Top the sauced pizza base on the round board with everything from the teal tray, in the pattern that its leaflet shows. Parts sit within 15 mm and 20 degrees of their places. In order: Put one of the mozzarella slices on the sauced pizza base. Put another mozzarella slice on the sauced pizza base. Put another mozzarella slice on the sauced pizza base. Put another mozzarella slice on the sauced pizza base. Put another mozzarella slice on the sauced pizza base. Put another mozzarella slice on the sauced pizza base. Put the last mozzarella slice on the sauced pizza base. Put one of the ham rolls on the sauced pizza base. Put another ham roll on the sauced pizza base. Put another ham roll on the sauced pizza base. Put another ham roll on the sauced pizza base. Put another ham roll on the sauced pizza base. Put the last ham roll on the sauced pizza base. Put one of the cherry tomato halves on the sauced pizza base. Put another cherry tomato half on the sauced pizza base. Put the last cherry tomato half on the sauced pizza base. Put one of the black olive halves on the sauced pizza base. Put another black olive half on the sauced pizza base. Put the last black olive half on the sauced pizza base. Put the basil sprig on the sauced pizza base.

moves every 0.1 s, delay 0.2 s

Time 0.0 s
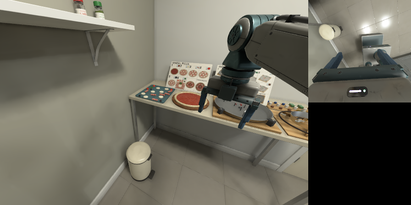C530 R552554318500600501574501432110e551526235 E543530

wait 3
Re500496498
hold
R500501500e499491497
Re499489496
Re499486495
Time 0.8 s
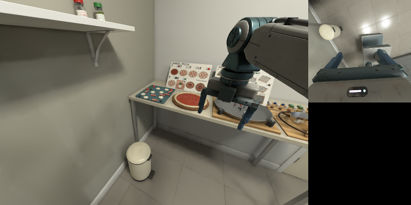C530 R552555318500600501574501432110e551526235 E543530

Re499487496
Re499485496
Re500484495
Re500482495
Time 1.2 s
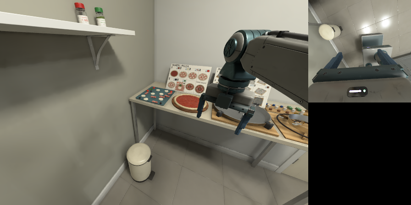C530 R552561318500600501574500432110e550526233 E543530

Re499481496
Re499479496
Re499478496
Re500478496
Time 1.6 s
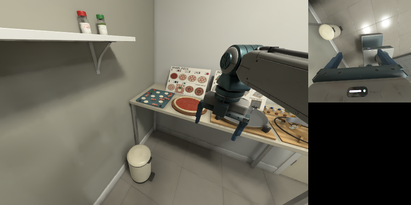C530 R552569318500600501574500432110e550527231 E543530

Re500478497
Re500478498
Re499478498
Re499478499
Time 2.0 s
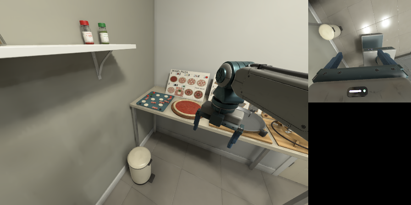C530 R552578318500600501574501432110e550527230 E543530

R500500499e500478499
Re500478500
Re500478501
Re500478502
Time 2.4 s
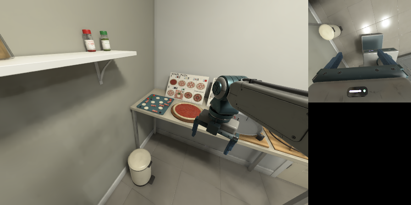C530 R552587318500600501574500432110e550527230 E543530

Re501478502
Re501478503
Re501478503
Re500478504
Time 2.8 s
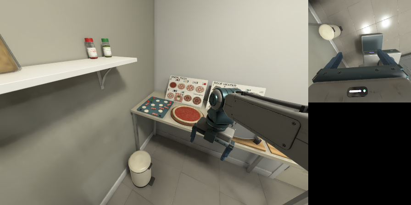C530 R552596318500600501574500432110e550527231 E543530

Re500478504
Re501478505
R500499500e501479505
Re501482505
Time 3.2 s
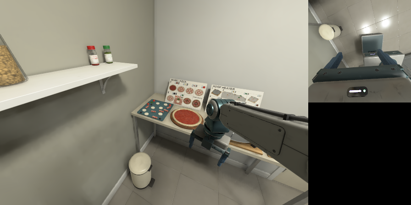C530 R552606318500600501574501432110e550527232 E543530

Re501486504
Re501488503
Re500490503
Re500491503
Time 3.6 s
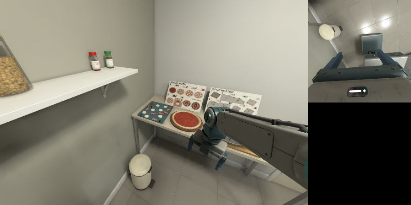C530 R552613318500600501574500432110e551526234 E543530

hold
Re500495501
hold
hold
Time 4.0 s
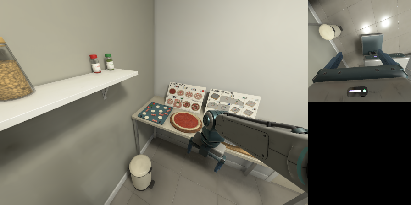C530 R552616318500600501574501432110e551526236 E543530

hold
hold
B500500501
B502500506
B506500515
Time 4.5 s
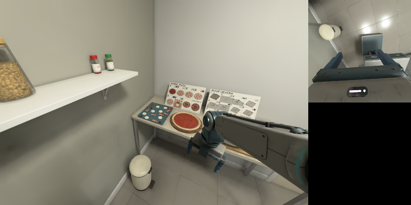C530 R552616318500600501574501432110e551526236 E543530

B511500526
B515500537
R499500500 B518501546
B521501555
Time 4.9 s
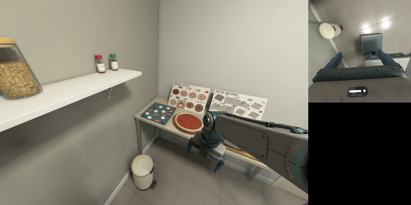C530 R552616318500600501574501432110e550526235 E543530

B525501562
B528502568
B530502575
B532502580
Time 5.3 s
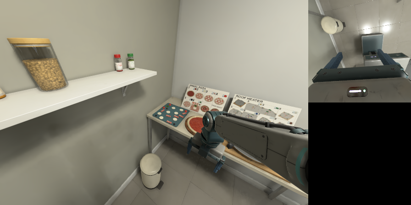C530 R552616318500600501574501432110e550526234 E543530

R499499500 B533503582
B534503585
B534503586
B534503584
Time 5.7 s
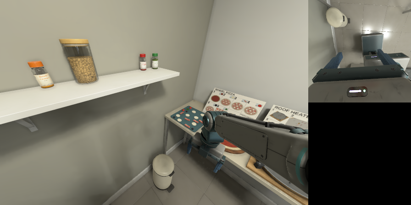C530 R552616318500600501574501432110e550526234 E543530

B533503583
B532503578
R500500500 B531503573
B528502568
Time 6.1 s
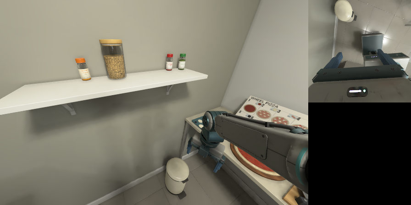C530 R552616318500600501574501432110e551526236 E543530

B525502561
B522502554
B519501546
R501500500 B515501537
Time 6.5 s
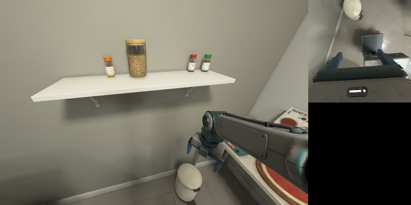C530 R552616318500600501574500432110e550526235 E543530

B511501527
B507501518
R501500499 B504501507
B505501496
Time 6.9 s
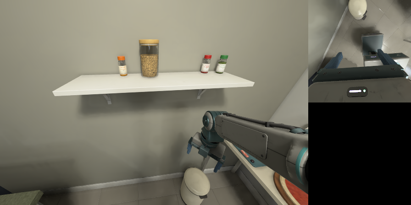C530 R552616318500600501574500432110e551526235 E543530

B513501483
B523500467
B534499451
R502500501 B542498438
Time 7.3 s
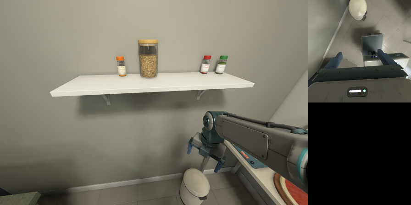C530 R553616318500600501574500432110e551526236 E543530

B549497430
R502500501 B554496422
B558495416
R502500500 B561495414
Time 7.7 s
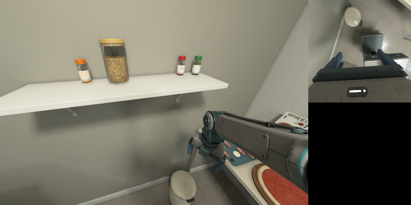C530 R553616318500600501574500432110e551526236 E543530

B561495415
B560495418
B556495422
B552495430
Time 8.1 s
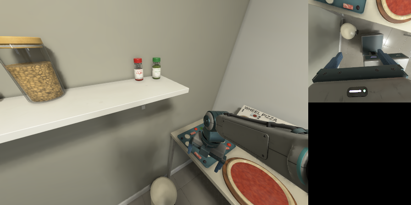C530 R553616318500600501574500432110e551526235 E543530

B545496440
B538497452
B528498466
R498500499 B518498478
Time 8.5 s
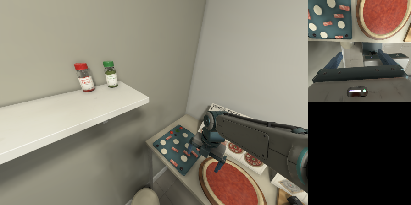C530 R553616318500600501574500432110e550526235 E543530

B508498491
R497499499
hold
hold
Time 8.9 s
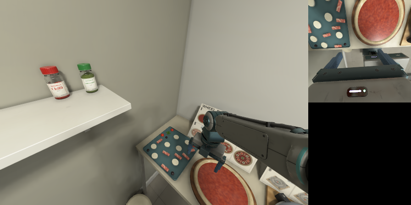C530 R552616318500600501574501432110e551526236 E543530

hold
B500500500 E499501
E484507
E455521
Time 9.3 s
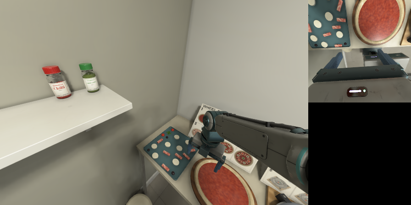C530 R552616318500600501574500432110e551526236 E543530

E421536
E396548
E388551
E401545
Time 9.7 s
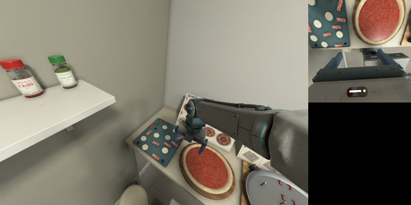C535 R534614327500600501585500448110e548524246 E532535

E432531
hold
hold
hold
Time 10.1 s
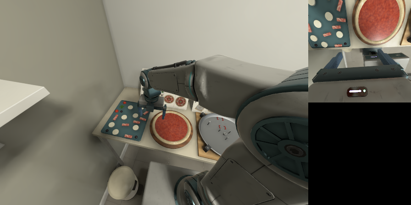C545 R494610334500600501599500484110e537520265 E509546

hold
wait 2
R495512502500497500460
R489525505500494500460
R482538509500493499460
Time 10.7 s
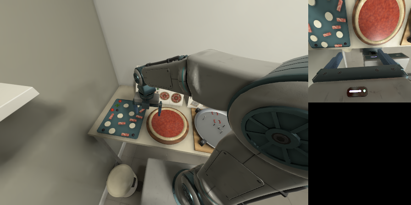C546 R490610334500600501599500487110e536520266 E508546

R479543511500493500482
R476544511500493500500
R473540513500493500500
R464528517500493500500
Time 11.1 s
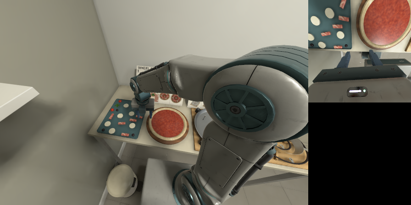C546 R484624337500600501600500496059e531522277 E508546

R457518521500494501500
R457520520500494501500
R464528517500493500500
R476531511500493500500
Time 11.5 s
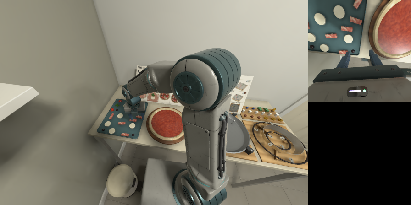C546 R470636344500600500600500506059e521528293 E508546

R489528506500493501500
R497516501501496501500
R500506500
hold
